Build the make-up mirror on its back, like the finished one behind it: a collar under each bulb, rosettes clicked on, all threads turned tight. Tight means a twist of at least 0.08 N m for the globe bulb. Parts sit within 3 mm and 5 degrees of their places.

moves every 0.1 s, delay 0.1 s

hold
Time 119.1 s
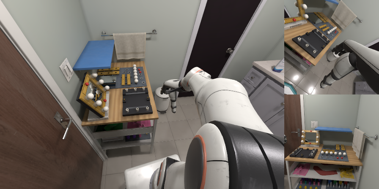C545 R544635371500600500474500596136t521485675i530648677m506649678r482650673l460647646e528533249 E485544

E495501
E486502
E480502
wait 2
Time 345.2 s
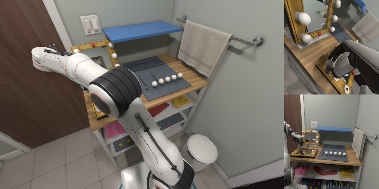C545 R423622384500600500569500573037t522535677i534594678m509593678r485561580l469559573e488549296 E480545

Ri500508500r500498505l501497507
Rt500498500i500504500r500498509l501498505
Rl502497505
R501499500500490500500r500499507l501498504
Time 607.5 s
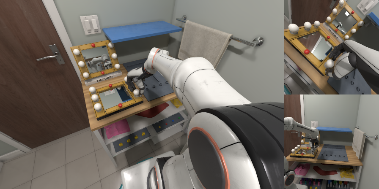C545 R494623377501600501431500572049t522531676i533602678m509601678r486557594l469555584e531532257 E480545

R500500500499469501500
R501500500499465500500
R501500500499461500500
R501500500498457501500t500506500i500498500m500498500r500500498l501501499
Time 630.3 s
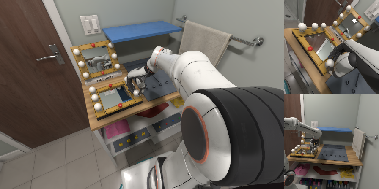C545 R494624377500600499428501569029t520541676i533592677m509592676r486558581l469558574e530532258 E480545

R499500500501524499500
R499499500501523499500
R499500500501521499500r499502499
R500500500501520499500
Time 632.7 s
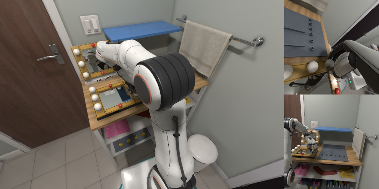C545 R494624377500600500598500482029t520541676i534591677m509591677r486561579l469559572e514537292 E480545

R503499500500500500500t501504499i500498499m500499499
Rt500499500i500501500m500501500
R502499500501499500500t500499500i500502500m500501500
R502499500501491500500t500499500i500502500m500502500
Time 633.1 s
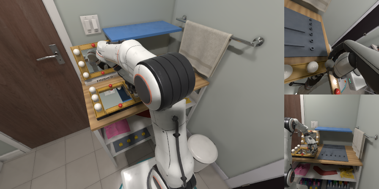C545 R494624377500600500599500483033t520538676i534592677m509592676r486561579l469559572e514537292 E480545

R501499499500482500500t500501500i500501500m500501500
R501499499500474500500t500498500i500503500m500504500
R501499499501468500500t501500500i499501501m500500501r500496514l501496513
R501498499501470500500t501501500i499498501m500498501
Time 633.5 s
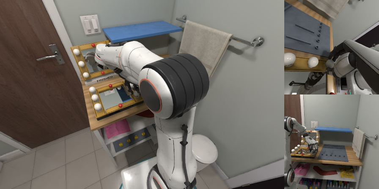C545 R494624377500600499598500520038t520536676i534595677m509595677r486559583l469557575e519534283 E480545

R501498499501477500500t501501500i500492501r500498511
R501499500501488500500i500496500m500496500
R501499499500498500500i500496500m500496500
R500499500500509500500t500508499i499497499m500498499r500500499l501501498
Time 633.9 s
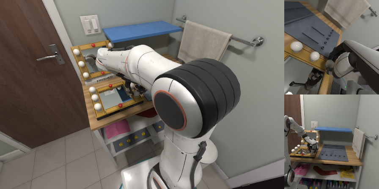C545 R494624377500600500592500540032t521537677i534590678m509590678r486557594l469555585e522533277 E480545

R500499500501518500500t501514497i499494498m500496498r500500496l501501496
R501500499500527500500t502518496i499493497m500494497
R501500499500532500500t504518495i499492497m500492496r500500496l501501496
R501499500500530500500t505519495i498492497m499491496r500500496l501501496
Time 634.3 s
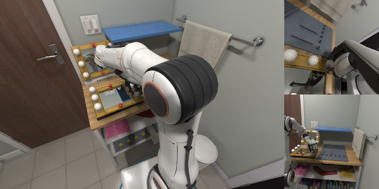C545 R494624377500600500600500510029t519539676i534589677m509591677r486557590l470556581e518534283 E480545

R501499499499523500500t507520495i498491498m499490496r500501496
R502499499499514500500t510520495m499489496r500501496l500501497
Rt512520495r500501496l500501497
Rt514520495r500501496l500501497
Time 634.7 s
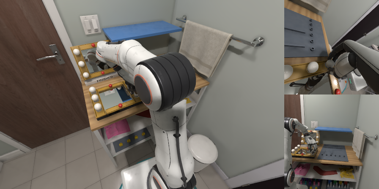C545 R494624377500600500598500482028t514540676i535588678m508590677r486558585l470558577e514537292 E480545

hold
Rt511516497i498494498m500493498r500501498l500500498
Rt504505499i499498499m500498499r500500501l500500501
Rt500499500i500501500m500501500
Rt500499500i500501500m500501500
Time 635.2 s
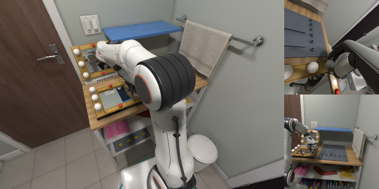C545 R494624377500600500598500482030t513539676i535589678m508591677r486558583l469558575e514537292 E480545

Rt500499500i500502500m500502500
Rt501498500i500502500m500503500
Rt502495500i500507500m500506500r500499502l501499502
Rt506493500i499510500m500506500r500499503l501497504
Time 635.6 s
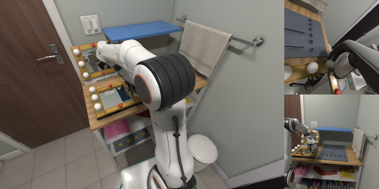C545 R494624377500600500598500481037t514535676i535593678m508595677r486558584l469558576e514537292 E480545

Rt506497500i499508500m500505500l501498504
Rt505500501m501503501r500500503l501498504
R500497499t503500501i500502500m501503501r500500503l501499503
R500488499r500500503
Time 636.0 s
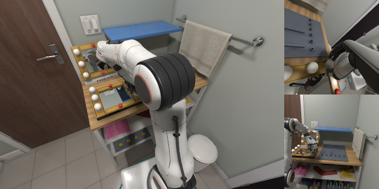C545 R494624377500600500598500481047t520532676i534601678m509600678r486557588l470555580e514537292 E480545

R500478499500499500500r499500503l500500502
R499475497501495500500r499500503l500500502
R495477495501490500500r500500503
R486481491501485500500r500500503l500501502
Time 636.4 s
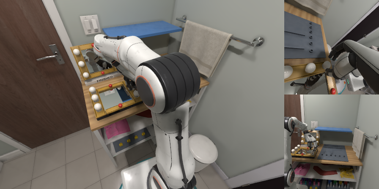C545 R494616376500600501599500487049t521531677i534602678m509601678r486557591l470555583e515536290 E480545

R477487487501483500500
R470492485500482500500
R467496484500482500500
R465498483500482501500
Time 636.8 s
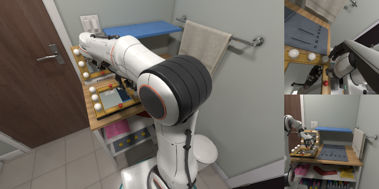C545 R481611370500600501599499516049t521531677i534602678m509601678r486557594l469556585e516534282 E480545

R464498482500482501500
R465499482499482501500
R465500481499482501500
R465500481500482502500
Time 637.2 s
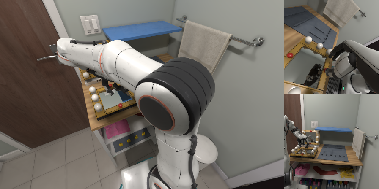C545 R467610363500600501592499539049t521531677i534602678m509601678r486557594l469556585e516534279 E480545

R465500481500481502500
R467500481500482501500
R468501481499482501500
R472503484499483501500
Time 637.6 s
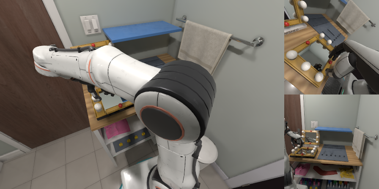C545 R449611354500600500575500566049t521531677i534602678m509601678r486557594l469556585e516533275 E480545

R477504487500486501500
R484505490500489501500
R490505494499492501500
R495504498499495501500
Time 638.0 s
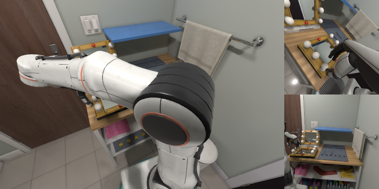C545 R442613350500600500563499578049t521531677i534602678m509601678r486557594l469556585e515533274 E480545

R498503499500497501500
R501501499500498500500
R501500500
hold
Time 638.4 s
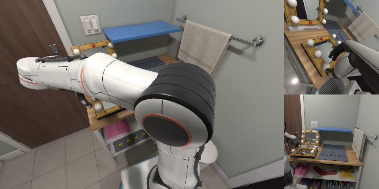C545 R440614349501600500559500581049t521531677i534602678m509601678r486557594l469556585e515533274 E480545

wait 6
R502499500
hold
hold
hold
R502509500
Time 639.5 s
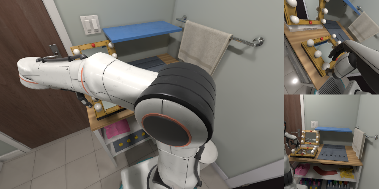C545 R440614349500600500559500580049t521531677i534602678m509601678r486557594l469556585e516533274 E480545

R502519500
R502520499
R501515499
R501510500
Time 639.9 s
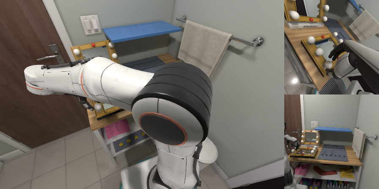C545 R441622349500600500559500580049t521531677i534602678m509601678r486557594l469556585e514533274 E480545

R502507500
hold
R501500500
hold
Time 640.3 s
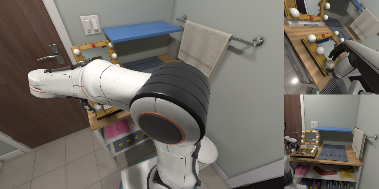C545 R441624349500600500559500580049t521531677i534602678m509601678r486557594l469556585e514534274 E480545

Rt500502500m500499500
Rt501507499i499498500m500497499r500500498l501500498
Rt500505500i500496500m500495500r500499500l501500500
Rt500509500i500491500m500490500r500500501
Rt500509500i500489500m500489500r500500501
Rt500498500i500491500m500495500
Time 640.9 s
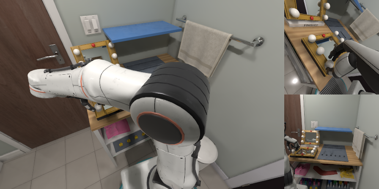C545 R441624349500600500559500580035t521538677i534595678m509593678r486557594l470556585e514534274 E480545

hold
Rt500507499i499500500m500497499r500500499l500500499
Rt501517496i499496498m499493497r500500496l500500497
R501500499t501520496i499494498m499492497r500500496l501500496
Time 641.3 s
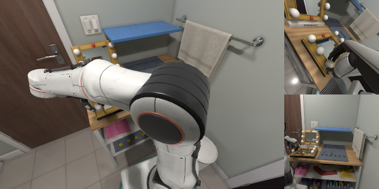C545 R441624349500600500559500580031t521538677i534590678m509590678r486557593l470556584e514534274 E480545

Rt501519495i499493498r500500496l501501496
R502500500500501501500t501519495i499492498m500491497r500500496l501501496
R502500500500506501500t502521494i499491497m500490496r500500496l501501496
R502500500500514500500t502523494i498490497m500489496r500501496
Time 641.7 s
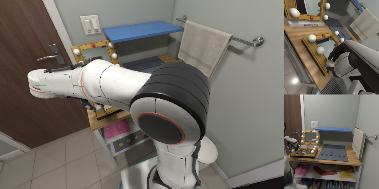C545 R441624349500600500560500580029t521540677i534590678m509590678r486557588l470557580e514533274 E480545

R501500500500523499500i498491497m499489496r500501496l500501497
R502499500500530499500r500501496l500501497
R503500500500532500500t508523494r500501496l500501497
R502500500500529500500
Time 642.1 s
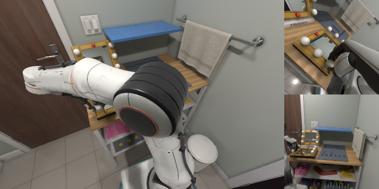C545 R441624349500600501585500553028t514540676i534588677m509590678r486558583l470558575e503537281 E480545

R502499499499520500500t514523494r499502498l500501498
R502499499499509500500t517523494
R501499501
Rt517523494i498490497r500502499
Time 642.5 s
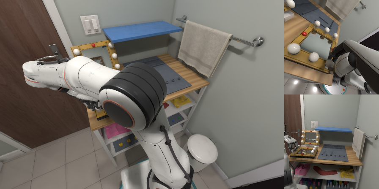C545 R441624349500600500595500533027t513541676i534590677m509588677r486559580l469559573e499539283 E480545

hold
Rt509511498i499495499m500496498r500501500
Rt499500500i499500500m500500501r500499500
Rt500499500i500501500m500501500
Rt501499500i500502500m500502500
Rt502499500i500502500m500502500
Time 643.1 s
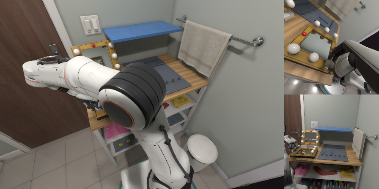C545 R441624349500600500595500532030t511539676i534591678m509589678r486560580l469559572e499539284 E480545

Rt502498500i500503500m500503500
Rt505493500i500508500m500509500r499500504l500498505
Rt508493500i500506500m500509500r500498505
Rt508496500i500504500r500496506l501497505
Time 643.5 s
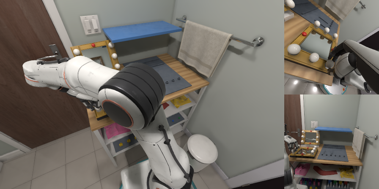C545 R441624349500600500595500532042t515534676i534597678m509596678r486559582l469558575e499539284 E480545

Rt504500500i500501500r500498508l501499506
R501493500t502497500i500506500m500505500l501499506
R501482500t500491501i500511501m500511500r500501505l501500505
R503477501499497501500t500486501i500515501m500515500r500500503
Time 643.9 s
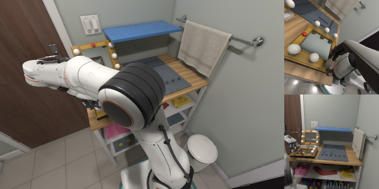C545 R441622349500600500595500532052t521530676i534603678m509603678r486557591l470556583e500539283 E480545

R507480504498492502500t500488500i500512500m500512500r500500502
R514485510498488502500
R519486515497484502500
R523486518497482502500
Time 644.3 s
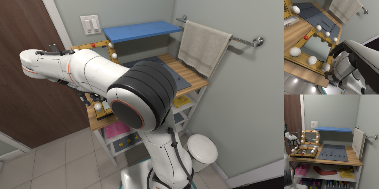C545 R445614352498600497589503545079t521516676i534617678m509617678r486557593l470556584e507536281 E480545

R526487519497482503500
R528488520498482503500
R530489521498482502500
R530490521498483502500
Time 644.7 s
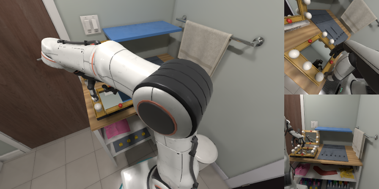C545 R456609361496599491573509568080t521516676i534617678m509617678r486557594l470556584e519533275 E480545

R530490521499483502500
R531490520500482502500
R532491519500482502500
R532492519501482502500
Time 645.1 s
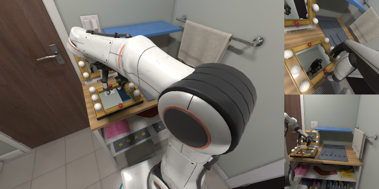C545 R467606368496599487554513583080t521516676i534617678m509617678r486557594l470556584e526532271 E480545

R532493519501482502500
R532493518502482502500
R532493517503482502500
R531495516503483501500
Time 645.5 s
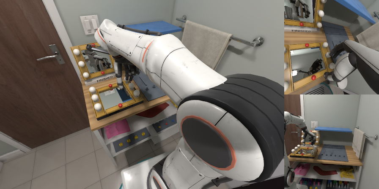C545 R482602378497599486525515596080t521516676i534617678m509617678r486557594l470556584e531532263 E480545

R531496516503483501500
R529497514504484501500
R528498512504485501500
R526499512504485501500
